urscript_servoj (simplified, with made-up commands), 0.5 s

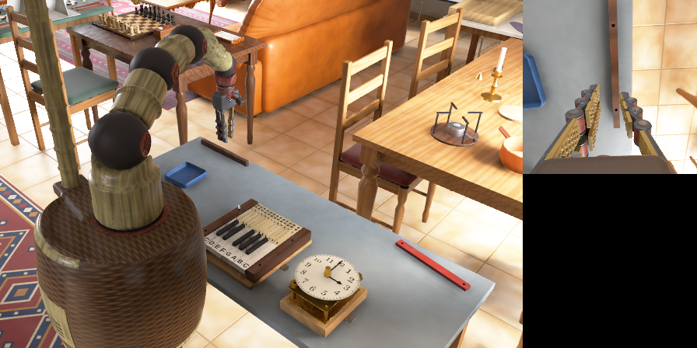R joints -38 69 13 41 0 56 -61, 673 493 103, 0 -1 -100, 99 14 0, 28. Torso joints 342. Base. Camera -385 -969 1095, 54 64 -54, 77 -64 2
servoj([-0.6545, 1.2042, 0.2324, 0.7217, -0.0059, 0.9808, -1.0560])
rq_move(200)
set_torso([0.342])
set_base([0.000, 0.000, 0.0000])

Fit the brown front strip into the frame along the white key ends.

servoj([-0.6665, 1.3010, 0.1866, 0.6289, -0.0008, 1.0092, -1.0494])
set_base([0.000, 0.000, 0.0001])
